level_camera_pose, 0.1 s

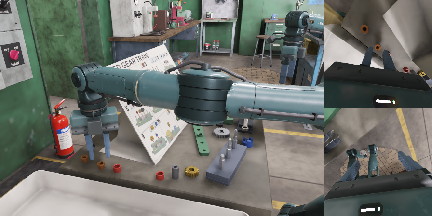R 475 278 938, 0 100 0, 61 0 79, 110. L -173 365 566, 1 100 -1, 98 0 22, 29. Base. Camera 1274, -1 39 92, 100 2 0
R619569485500600500561500579110 L457591392501600499598500522029 B500500500

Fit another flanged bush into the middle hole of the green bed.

R619571485500600500561500579110 L457593392500600500598500522029
